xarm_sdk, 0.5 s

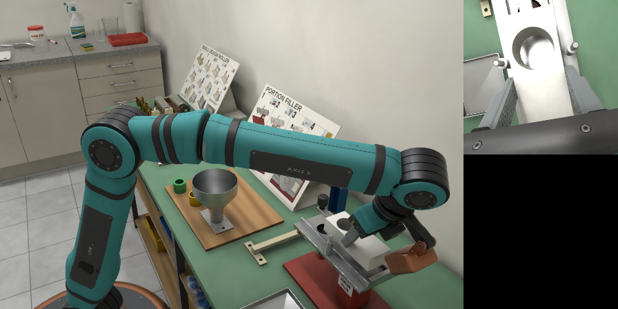R 730 -138 199, -17 39 -91, 92 40 0, 56. Camera 431 -729 755, 4 86 -50, 100 -5 -1
arm.set_servo_cartesian([729.6, -137.7, 198.7, -179.9, -24.9, 113.3])
arm.set_gripper_position(430)

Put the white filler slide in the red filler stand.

arm.set_servo_cartesian([731.8, -142.4, 172.9, -180.0, -24.6, 113.0])
arm.set_gripper_position(353)
